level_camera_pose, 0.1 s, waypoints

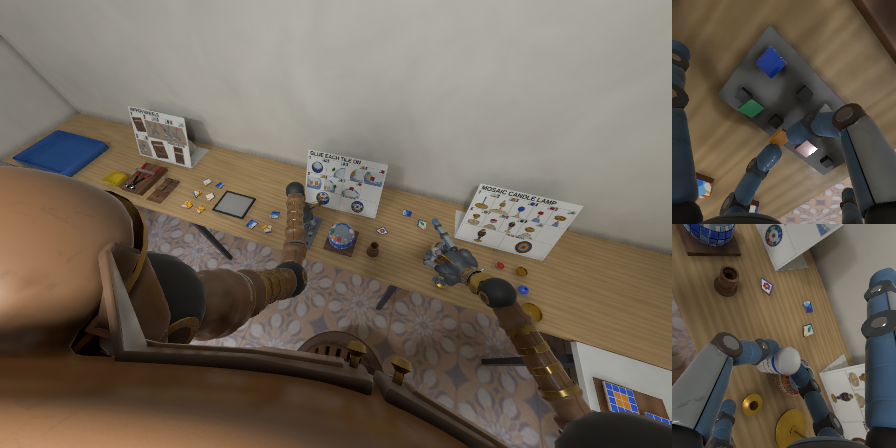R 380 785 369, -15 67 73, 98 0 20, 26, tips 0 -22 178, 127 0 173, 0 23 179, -116 0 177. L -177 1012 635, -1 100 1, 94 1 -35, 16, tips 0 17 163, 132 0 168, 0 -18 162, -135 0 167. Base. Head 18 57. Camera 1040, 0 84 54, 100 0 0
R595696342485567573598500520026t500500500i500500500m500500500r500500500 L456753409499600501594501465016t500500500i500500500m500500500r500500500 B500500500 E500500

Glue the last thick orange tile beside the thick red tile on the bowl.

R595696342486567573598500520011t500510495i503500498m500486493 L457745407499600500594501465001t500498498m500502499r503500501 E495501
